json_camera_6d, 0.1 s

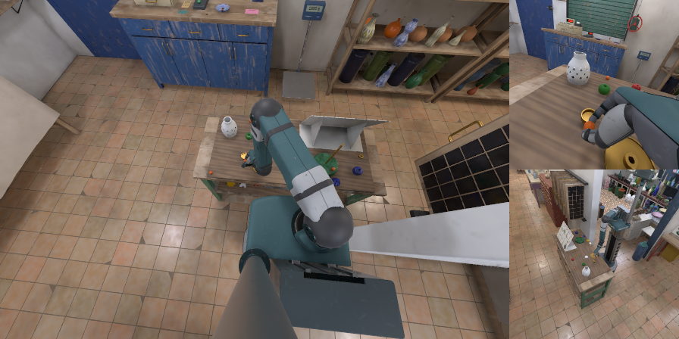R -54 -56 1036, -49 28 82, 14 -91 39, 7, tips 15 31 124, 15 62 125, 7 45 63. Base. Head 5 67. Camera 1014, 0 -40 -92
{"arm": {"position": [-0.054, -0.056, 1.036], "rotation": [-0.858, -0.304, -0.413, 0.136, -0.912, 0.387], "gripper": 0.007, "thumb": [0.015, 0.031, 0.124], "index": [0.015, 0.062, 0.125], "middle": [0.007, 0.045, 0.063]}, "base": [0.000, 0.000, 0.000], "head": [0.090, 1.162]}

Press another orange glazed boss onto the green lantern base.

{"arm": {"position": [-0.001, -0.050, 1.032], "rotation": [-0.842, -0.383, -0.379, 0.235, -0.895, 0.380], "gripper": 0.000, "thumb": [0.017, 0.049, 0.118], "index": [0.018, 0.044, 0.119], "middle": [0.007, 0.045, 0.063]}, "base": [0.000, 0.000, 0.000], "head": [0.090, 1.162]}
